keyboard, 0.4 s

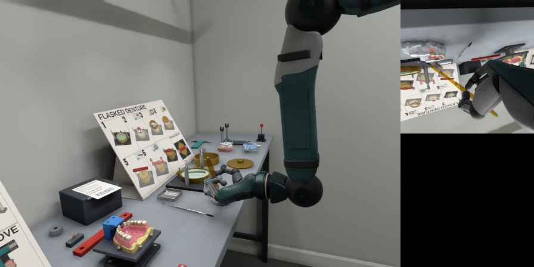R 18 256 654, -53 -31 79, -78 53 -32, 1, tips 17 35 105, 18 57 109, 7 45 62. Base. Camera 364, -1 22 98, 100 4 0

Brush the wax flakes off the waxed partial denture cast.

> d5 f4 w1 e1 j2 x1
